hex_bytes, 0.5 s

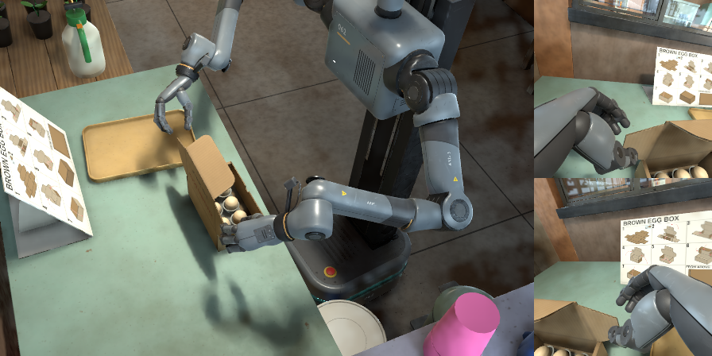R -192 1098 1097, 25 71 -66, -93 -1 -36, 31, tips 17 23 124, 26 71 124, 6 71 124, -15 71 121. L -23 1098 777, -39 70 60, 84 0 54, 31, tips 17 -23 124, 26 -71 125, 6 -70 124, -15 -71 121. Base. Camera 2080, 3 76 64, 100 -4 0

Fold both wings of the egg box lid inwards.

7FE842A587E37FF822AD180080080080080080080080080080080080080E787A677DC812824ADE800800800800800800800800800800800800800800800
